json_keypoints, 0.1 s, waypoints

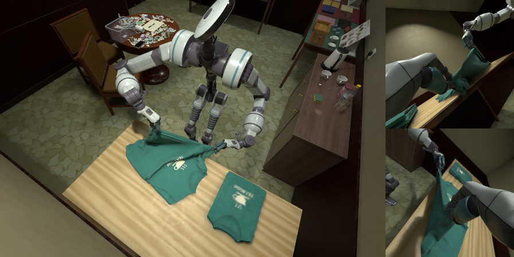R 500 -153 1021, 10 -1 -100, 1 100 -1, 0, tips 15 58 150, 30 71 156, 5 76 157. L 359 268 858, 63 -54 -56, -42 37 -83, 0, tips 23 -58 152, 31 -77 158, 6 -57 152. Base. Camera 986 370 2012, -51 -24 -83, -49 87 5
{"right": {"points": [488.9, -151.7, 1140.2, 500.3, -162.7, 1020.8, 500.6, -142.7, 1020.7], "thumb": [15.4, 57.7, 149.7], "index": [29.9, 70.8, 155.6], "middle": [5.3, 76.0, 157.3]}, "left": {"points": [282.8, 332.3, 925.7, 354.3, 271.5, 850.2, 362.7, 264.1, 866.8], "thumb": [23.4, -57.8, 151.5], "index": [31.2, -76.7, 158.1], "middle": [6.1, -57.5, 151.9]}, "base": [0.0, 0.0, 0.000]}

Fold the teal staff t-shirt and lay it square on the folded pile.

{"right": {"points": [486.1, -152.3, 1143.1, 498.4, -164.4, 1023.9, 498.7, -143.6, 1023.7], "thumb": [25.9, 85.2, 135.5], "index": [28.9, 41.3, 141.7], "middle": [6.8, 55.2, 146.9]}, "left": {"points": [264.5, 347.4, 936.2, 336.9, 285.7, 862.4, 345.1, 278.4, 879.1], "thumb": [26.3, -90.2, 133.7], "index": [28.2, -37.1, 141.3], "middle": [7.1, -49.8, 147.3]}, "base": [0.5, -0.1, -0.001]}
